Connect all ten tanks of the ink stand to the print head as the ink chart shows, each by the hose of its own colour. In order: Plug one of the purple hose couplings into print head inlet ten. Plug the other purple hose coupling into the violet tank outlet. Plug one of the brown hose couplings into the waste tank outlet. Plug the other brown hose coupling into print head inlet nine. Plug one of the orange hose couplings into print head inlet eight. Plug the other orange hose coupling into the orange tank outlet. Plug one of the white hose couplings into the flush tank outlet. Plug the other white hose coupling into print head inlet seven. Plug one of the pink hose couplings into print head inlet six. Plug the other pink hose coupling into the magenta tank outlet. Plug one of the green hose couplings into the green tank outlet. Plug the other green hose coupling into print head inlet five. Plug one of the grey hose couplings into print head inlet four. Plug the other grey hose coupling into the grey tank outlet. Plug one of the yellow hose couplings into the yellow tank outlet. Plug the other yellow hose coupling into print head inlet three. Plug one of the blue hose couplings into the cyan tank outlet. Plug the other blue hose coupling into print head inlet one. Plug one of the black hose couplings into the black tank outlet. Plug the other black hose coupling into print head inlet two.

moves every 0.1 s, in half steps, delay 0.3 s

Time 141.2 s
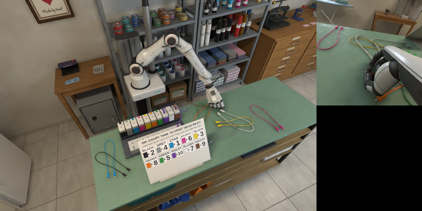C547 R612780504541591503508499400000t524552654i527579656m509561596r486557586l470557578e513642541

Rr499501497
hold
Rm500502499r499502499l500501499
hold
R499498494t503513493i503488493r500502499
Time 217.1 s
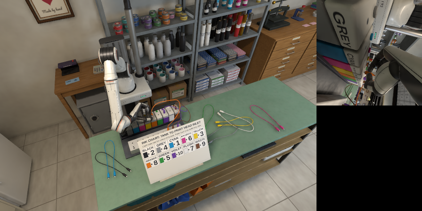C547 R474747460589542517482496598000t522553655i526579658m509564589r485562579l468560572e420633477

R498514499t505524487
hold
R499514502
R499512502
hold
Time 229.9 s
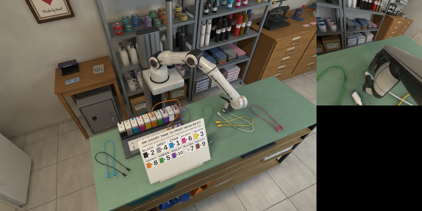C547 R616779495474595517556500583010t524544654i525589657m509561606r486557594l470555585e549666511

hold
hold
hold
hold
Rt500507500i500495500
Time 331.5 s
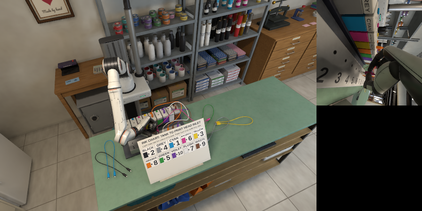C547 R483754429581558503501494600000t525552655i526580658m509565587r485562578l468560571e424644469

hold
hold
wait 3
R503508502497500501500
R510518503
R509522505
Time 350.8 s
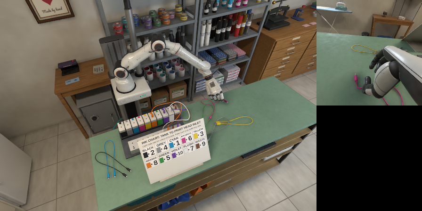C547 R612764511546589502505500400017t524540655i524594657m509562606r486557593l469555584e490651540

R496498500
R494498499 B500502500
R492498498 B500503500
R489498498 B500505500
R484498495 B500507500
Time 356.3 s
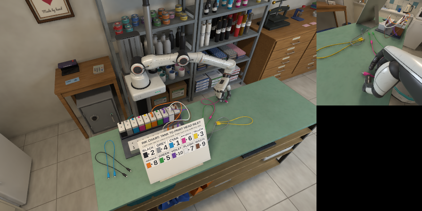C547 R624778515524591465418500443010t525544654i525589655m509562604r486557593l470555584e534690554

hold
hold
hold
R497500501t500503500i500498500
R497502501t500506500i500496500
Ri500496500
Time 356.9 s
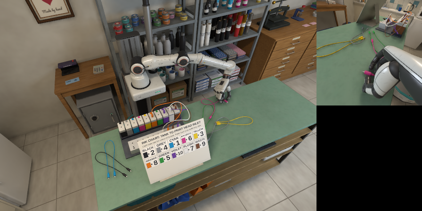C547 R624780515524591465418500443012t524543654i525590656m509562606r486557594l470555585e534693554

R496500500i500495500
Rt500502500i500495500
hold
Rt500502500i501495500
Rt500503500i501495500
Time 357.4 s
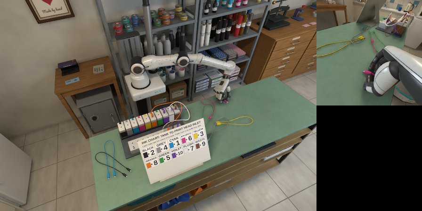C547 R624780515524591465418500443004t524548654i525586656m509562606r486557594l470555585e534693554

Rt500503500i501495500
Rt500503498i500497498m500500499
Rt502511494i502489493m500500496r500500496l500501497
Rt503520489i504481487m500499495l501500496
Rt503522488i504479487m500500495r500500496l501501496
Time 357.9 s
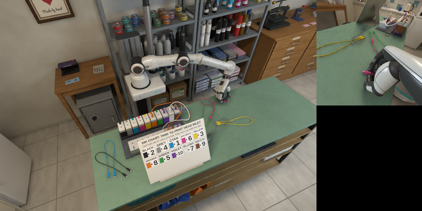C547 R624780515525591465418500443000t524550655i526580657m509562606r486557594l470555585e534693554

Rt503523489i504479488m500500495r500500496l501501496
R498496499m500500495r500500496
R497486501t502519491i503482490m500500496r500501496l501501497
R496476500t502514493i502486492m500500496r500501496l500501497
R496464500t502510495i502490495m500500496r500501496l500501497
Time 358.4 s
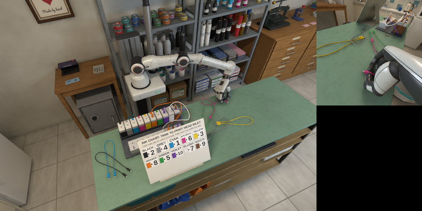C547 R624780515524591465418500443000t525552654i527579656m509562598r486557588l470557579e534693554

R496454500t502509495i502490495m500500496r499501496l500501497
R496444500t501511494i501489494m500500496r499501496l500501497
R495438497t501512494i501488493m500501497l500501497
R494428494t502514493i503487492m500502498r500502498
R491418492t502515493i503485492
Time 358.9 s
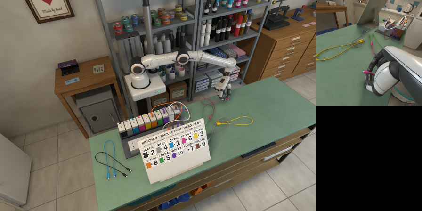C547 R624772515525591466418501442000t525552654i527579656m509562592r486558582l470558575e533687554

R490410489t503517491i504483490r500502499
R489402487501502498500t503520490i503481489
R487398483511512490500t503522488i504479487
R485396479520522482500i505479487
R484400476529530476500t504524487i505478487
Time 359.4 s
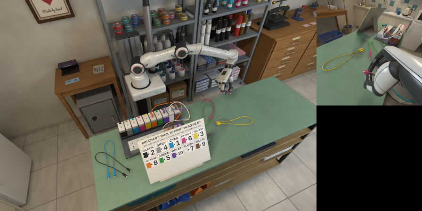C547 R623751513525591466418501442000t524552654i526579656m509563589r486560579l469559572e531674553

R484404476535532474500
R483410478537532474500
R483416478537534474500
R483418478537534474500
R483422478538532476500
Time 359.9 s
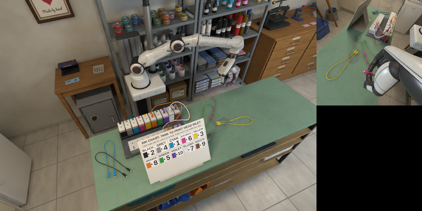C547 R621724508537591480410529466000t524552655i526578656m509564589r486561579l469559572e523656545

R483426478540532477500
R485428479540532477500
R483428478541532478500
R482428480541532478500
R483428478543532479500
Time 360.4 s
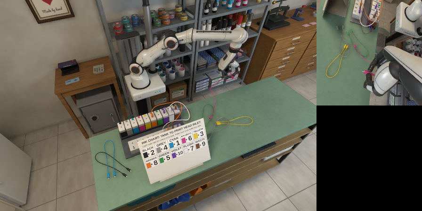C547 R619703503553585496416553510000t524552655i526578656m509564589r486561579l469559572e513644533

R483430478543530479500
R484428476543530479500
R483426478545528480500
R482426475546528482500
R481426474546526482500
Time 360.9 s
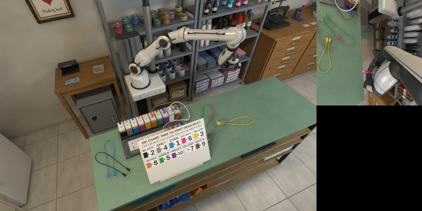C547 R616683498569572507436555554000t524552655i526579656m509564589r486561579l469559572e503636523

R481422474548526480500
R482418472546524479500
R482420472542522481500
R482422475539520482500
R484428476534516483500i505477486
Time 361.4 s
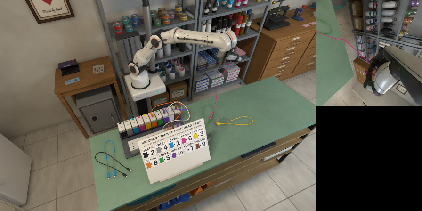C547 R613662491582555515463532587000t524552655i526579657m509564589r486561579l469559572e493631515

R485434479528512484500
R487444483520508486500
R488452485515508488500
R491460488511506490500
R492468490508504491500
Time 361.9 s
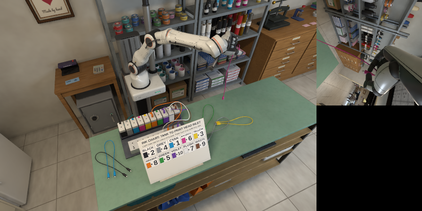C547 R609642485591539517480506598000t524552655i526578657m509563589r486561579l469559572e485628512

R495482497t503523488i505478487m500501499
R496492500t503521489i504480488r499501499
Rt502517492i503484491m500501498r499502498l500501499
Rt501512494i502488493
Ri502488494r500501499
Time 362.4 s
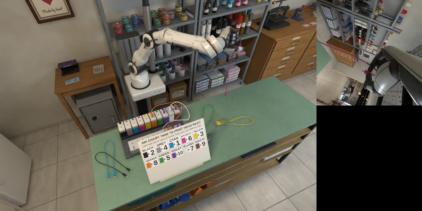C547 R608633482594532516483500599000t524552655i526578657m509564589r486561579l469559572e483627511

Rm500500501
R495498504
hold
R495496504r500500501l501499501
hold
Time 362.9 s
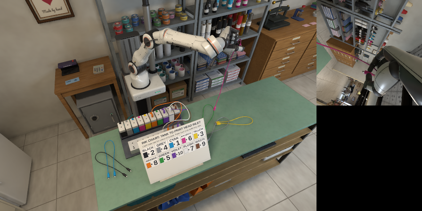C547 R608633482594531516484500599000t524552655i526579657m509565588r486562578l468560571e483627511

Rt502514494i503487493
Rt502514493i503486492
Rt502515493m500499501
Ri502485492
hold
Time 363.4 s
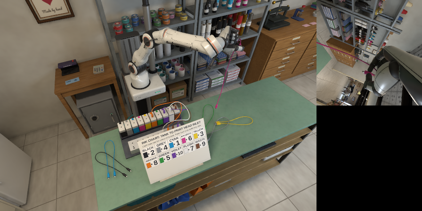C547 R608633482594531516484500599000t524552655i526579657m509565588r486562579l469560572e483627511

hold
hold
hold
hold
hold
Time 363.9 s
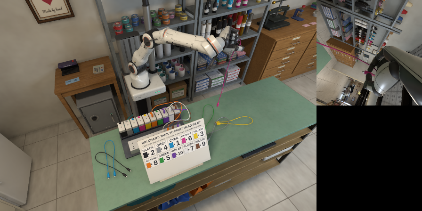C547 R608633482594531516484500599000t524552655i526578657m509564589r486562579l469560572e483627511

hold
hold
hold
hold
hold
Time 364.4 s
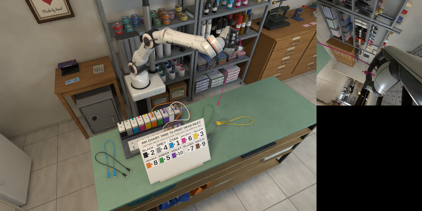C547 R608633482594531516484500599000t524552655i526578657m509564589r486562579l469560572e483627511

hold
hold
B500494500
B499481500
B499466500
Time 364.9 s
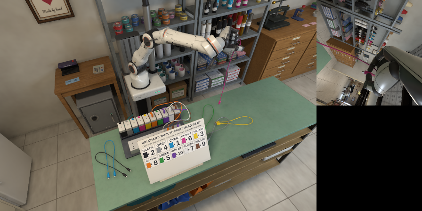C547 R608633482594531516484500599000t524552655i526578657m509564589r486562579l469560572e483627511

Rt502516492i503485491 B499454501
Rt503517492i504484491 B499447501
B498448500
Ri501484490 B498455500
Rt503518490i493486491 B499468501
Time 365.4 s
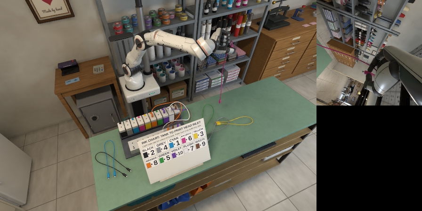C547 R593633477594531516483500599000t524552655i526579657m509564589r486562579l469560572e470627507

Rt504514493i493490494m500501499 B500483500
Rt504512494
Rt505513494
hold
hold
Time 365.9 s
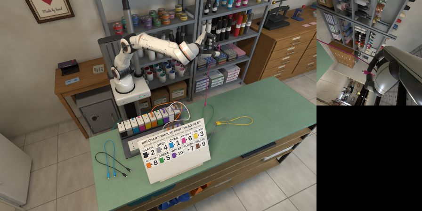C547 R576633471594531516483500599000t521552655i527578658m509564589r486562579l469560572e451627500

hold
hold
hold
hold
hold
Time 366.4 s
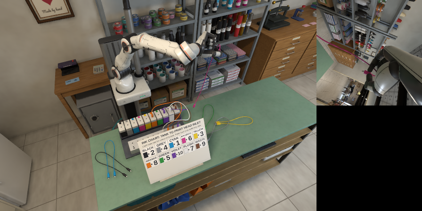C547 R577633471594531516483500599000t522552655i526578658m509565588r486562579l469560572e451627500

hold
hold
hold
hold
hold
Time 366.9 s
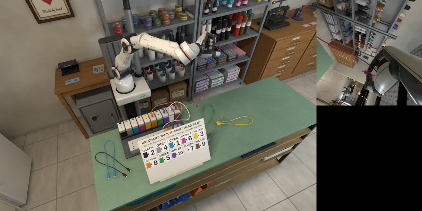C547 R577633471594531516483500599000t522552655i526578658m509565588r486562579l469560572e451627500

hold
hold
hold
hold
hold
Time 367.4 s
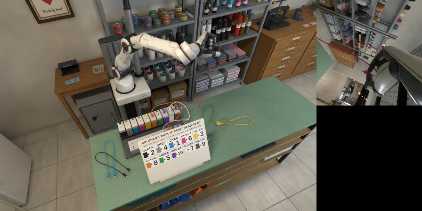C547 R577633471594531516483500599000t522552655i526578658m509565588r486562579l469560572e451627500

hold
hold
hold
hold
hold
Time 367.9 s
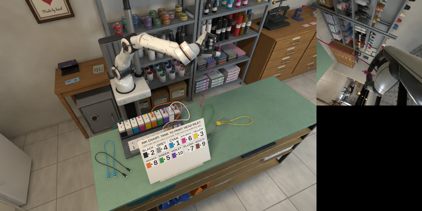C547 R577633471594531516483500599000t522552655i526578658m509565588r486562579l469560572e451627500

hold
hold
hold
hold
hold
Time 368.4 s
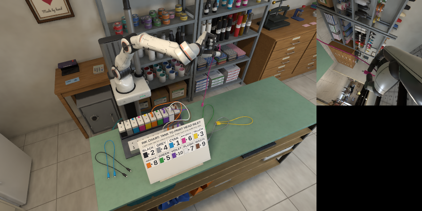C547 R577633471594531516483500599000t522552655i526578658m509565588r486562579l469560572e451627500

hold
hold
hold
hold
hold
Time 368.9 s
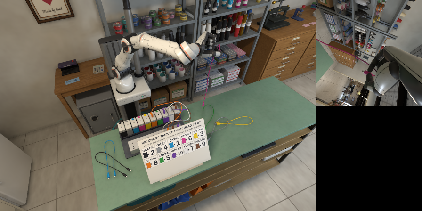C547 R577633471594531516483500599000t522552655i526578658m509565588r486562579l469560572e451627500

hold
hold
hold
hold
hold
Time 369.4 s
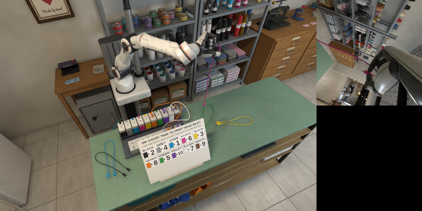C547 R577633471594531516483500599000t522552655i526578658m509565588r486562579l469560572e451627500

hold
hold
hold
hold
hold
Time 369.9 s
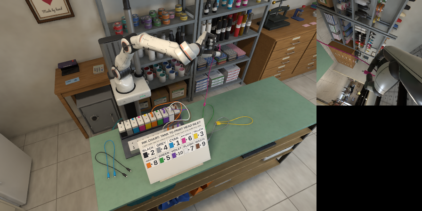C547 R577633471594531516483500599000t522552655i526578658m509565588r486562579l469560572e451627500

hold
hold
hold
hold
R502498501
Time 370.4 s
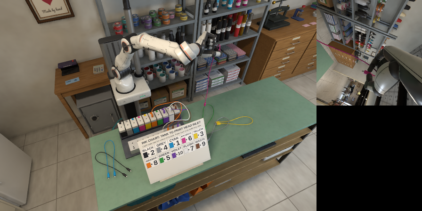C547 R577633471594531516483500599000t522552655i526578658m509565588r486562579l469560572e451627500

R506498501
R509500501
R508502502
R508506502
R508506502
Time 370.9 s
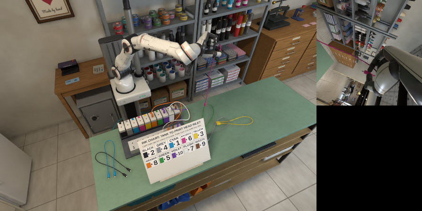C547 R578633471594532516483500599000t522552655i526578658m509565588r486562579l469560572e452628500

R509506501
R509508501
R509512501
R506518501
R497534498
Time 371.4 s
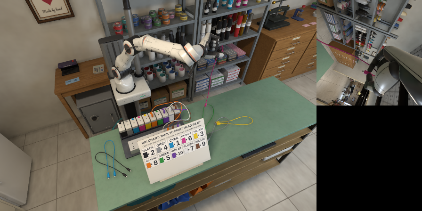C547 R581636471594531516483500599000t522552655i526578658m509565588r486562579l469560572e454630499

R484550495499502502500
R471562489
R456568484500502504500t504515493i503485491m500499501
R435566476500502507500t505518491i504483489
R417558468500502507500t505520490i504480488
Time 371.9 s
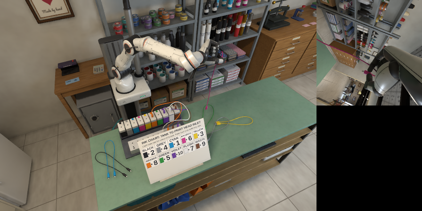C547 R581646470594532515484500599000t522552655i526578658m509565588r486562579l469560572e454629499

R407556464499502509500t506522488i505478486
R407558464498502511500t506525486i505476484
R409562465500502512500t506526486i505475483
R412564464500502512500
R414568464499504513500
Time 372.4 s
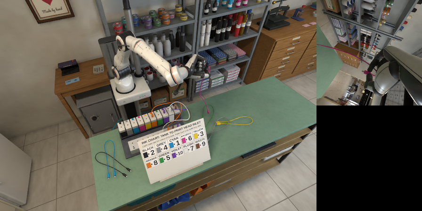C547 R562663462593536512487500599000t522552655i526578658m509564589r486562579l469560572e444623501

R413568466499504513500
R413568465499502513500
R413570466500502512500
R412570464502504513500
R412566464499504513500
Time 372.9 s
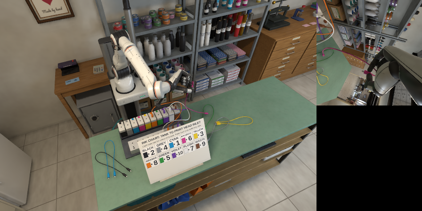C547 R538682452590544508491500600000t522552655i526578658m509564589r486562579l469560572e436621500

R410564463499504513500
R410562463500504512500
R406562461500504512500
R406560461500504512500
R411562462498504511500
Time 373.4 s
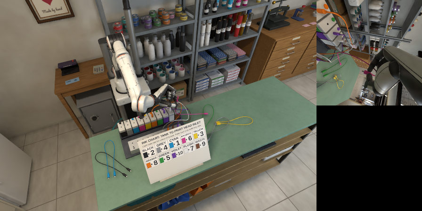C547 R515701442586551505495499600000t522552655i526578658m509564589r486562579l469560572e430622496

R416570465498504511500
R432576473499504509500
R450580479499504509500
R472576488
R486566496499502506500
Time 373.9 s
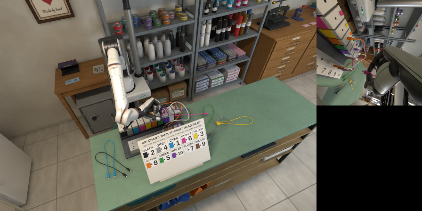C547 R491719432582558501499499600000t522552655i526578658m509564589r486562579l469560572e425626487

R494554499
R497540501
R499522502
R499506502
hold
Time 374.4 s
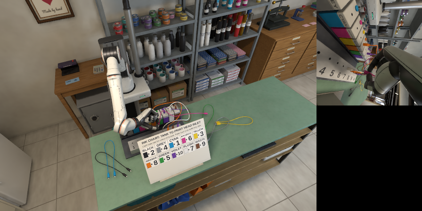C547 R486738429580561500500499600000t522552655i526578658m509564589r486562579l469560572e424633479

R499498502499500502500t505522488i504479486m500501499
Rt505518491i503483489m500501497r499501498l500501499
R499500502t504514493i502487492
R498512503501502498500t504513494m500500499
R498526503503502495500m500500501r500499500l501499500
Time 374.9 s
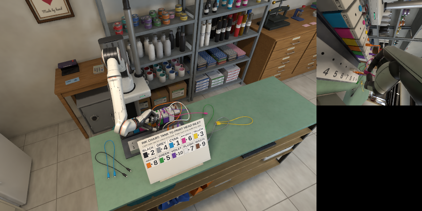C547 R486740429579561500500500600000t522552655i526578658m509564589r486562579l469560572e424634478

R499540502504502490500
R499546502502500489500
R500546504504500490500t505514493i503486492m500499501r500500501l501500501
R501544503502502492500i503487493
R499536502t504513493
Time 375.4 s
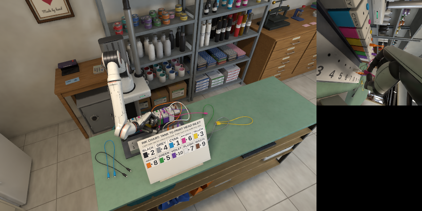C547 R486746430582558500501498600000t522552655i526578658m509565587r486561578l468560571e424637474

R499524502499502497500t504514493i502486492
R499514502t504517491i502484490
R499510502t504513493i502488493r500500499
R499508502
R499506502
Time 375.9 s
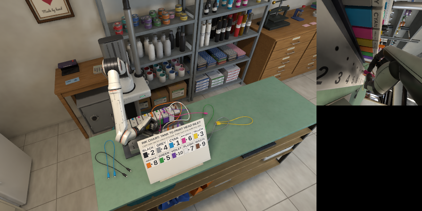C547 R486756430585553500502496600000t522552655i526578658m509564588r486561579l469560572e424644468

R494504501
R492504502t504516492i501485491
R490502501t504518491i501483490
R486500501t505521489i502481488
R481500500t506523487i502478486
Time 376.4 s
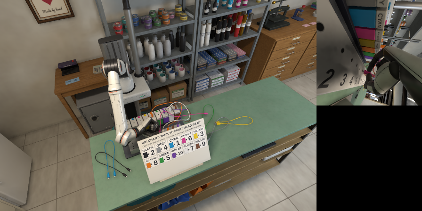C547 R486758430585553500502496600000t522552655i528578658m509564588r486561579l469560572e424645467

R479502496t507524486i500475483
R487502499t508525485i503474482
R494502501
R499502502i506474482
hold
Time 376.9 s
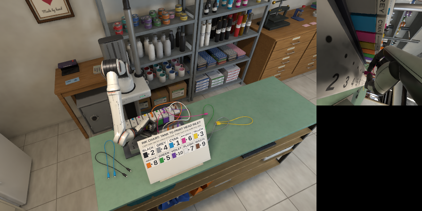C547 R483758429585553500502496600000t521553655i526580659m509564588r486561579l469560572e422645467

hold
hold
R497504501
R499506502
R499508502
R499510502
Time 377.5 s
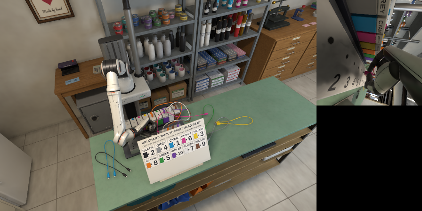C547 R483758429585553500502496600000t522553655i526579659m509564588r486561579l469560572e422646467

R500512500
R500514500
R500514500
R498514499
R497510501
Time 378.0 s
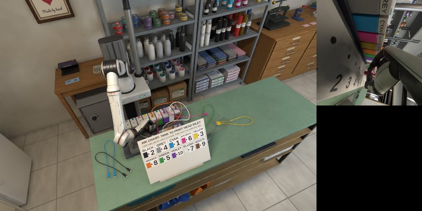C547 R483759429585553500502496600000t521553655i526580659m509564588r486561579l469560572e422646466

hold
Rt506525486
hold
R499508502t505519490i505480487
R499504502t502507497i502493496
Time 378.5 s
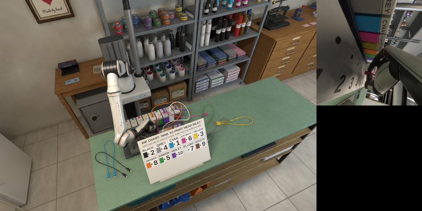C547 R483760429585553500503496600000t521553655i526580659m509564588r486561579l469560572e422647465

R499498502t500499500i500501500
R497494501t500498500
R494490501t500497500i500502500
R490480501t500497500i500502500
R483470501t501495500i499507499m500499503r500499502l500499502
R480458502t502490500i499510499m500499508
R482446503t502489501i499511498m500498512r500497509l501497507
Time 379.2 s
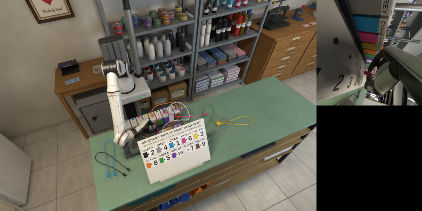C547 R483759429585553500502496600000t521551655i526582659m509564588r486561579l469560572e422646466

R486426503t501493500m500498510r500498506l502496506
R487408502t501497499m499500508r500496506l501498508
R490396501m499501505r500498505l501499505
R492396502i500499500l500501504
R496412502m500500502r500500503l501500503
